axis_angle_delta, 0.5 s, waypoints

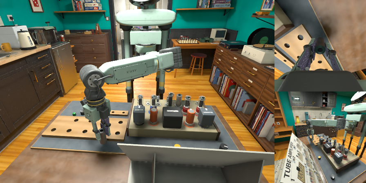R 776 -181 86, 0 0 -100, 85 -53 0, 27. Base. Camera 1203 -13 514, -88 -4 -48, -4 100 -2

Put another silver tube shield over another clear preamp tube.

position: -4.6 5.9 10.6; gripper: 0.0
base: 0.0 0.0 0.0
